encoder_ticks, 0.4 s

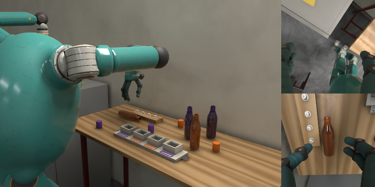R joints 105 36 -74 86 89 -89 -109, 511 -11 131, 0 -1 -100, -100 -2 0, 63, tips 0 -41 146, 12 40 146, -12 39 147. L joints 95 137 -61 131 -58 92 -39, 258 429 297, -1 0 -100, 49 -87 0, 126, tips 0 75 145, 12 -74 147, -12 -74 147. Torso joints 424. Base. Camera -402 -961 501, 69 67 -26, 70 -72 0
3243,2460,1207,3027,3058,1037,809,63,0,-41,146,12,40,146,-12,39,147,3128,3605,1359,3541,1383,3090,1607,126,0,75,145,12,-74,147,-12,-74,147,424,0,0,2048

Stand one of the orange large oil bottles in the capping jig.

3213,2449,1215,3019,3046,1080,803,64,0,-41,146,12,40,146,-12,40,147,3128,3605,1359,3541,1383,3090,1607,126,0,75,145,12,-74,147,-12,-74,147,424,0,0,2048
